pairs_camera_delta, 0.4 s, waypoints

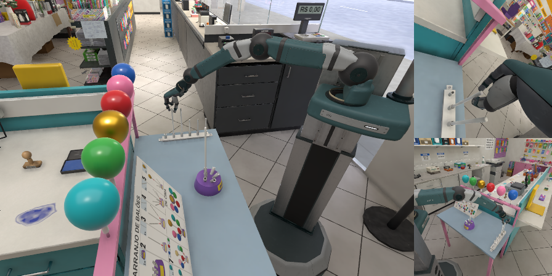R -191 -155 1217, -3 80 60, -90 -28 32, 8, tips 15 30 125, 15 63 126, 6 44 74. Base. Camera 673, 3 -80 -60

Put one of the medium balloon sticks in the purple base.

position x=+0 y=+0 z=+0 grip=-8 thumb thumb_x=-1 thumb_y=+9 thumb_z=+0 index index_x=+1 index_y=-11 index_z=+0 middle middle_x=+0 middle_y=+0 middle_z=+0 | base forward=+0 left=+0 turn_left=+0.0
